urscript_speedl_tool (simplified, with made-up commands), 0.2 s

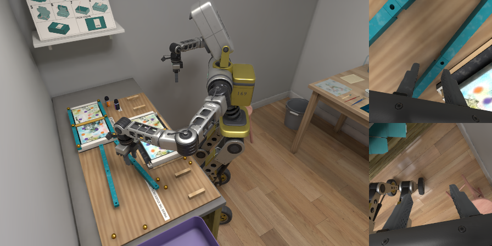R -62 810 1476, 0 100 0, -6 0 100, 66. L -262 858 777, 0 100 1, 46 -1 89, 40. Base. Camera 944, -1 63 77, 100 1 0

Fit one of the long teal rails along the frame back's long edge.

right: speedl(in_tool([0.000, 0.000, 0.000, 0.00, 0.00, 0.00]), a=5)
right: rq_move(102)
left: speedl(in_tool([0.164, -0.185, -0.001, 0.01, -0.02, 1.39]), a=5)
left: rq_move(163)
set_base([0.000, 0.000, 0.00])
